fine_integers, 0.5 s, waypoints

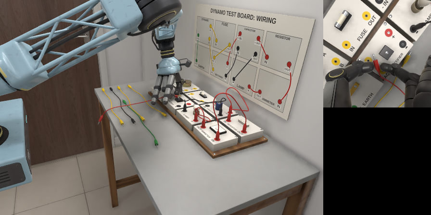R 759 205 48, 7 -26 -96, -86 -50 7, 14, tips 0 -20 158, 30 125 157, 0 17 160, -30 123 159. Camera 241 -652 503, 42 79 -46, 89 -46 0
75946,20477,4825,25471,-14548,2822,1376,0,-1973,15782,3034,12489,15686,0,1732,16025,-3034,12277,15879

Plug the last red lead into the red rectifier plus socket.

75930,20398,5068,25458,-14529,2810,0,0,-1413,15799,3034,12435,15644,0,979,16027,-3034,12448,15715
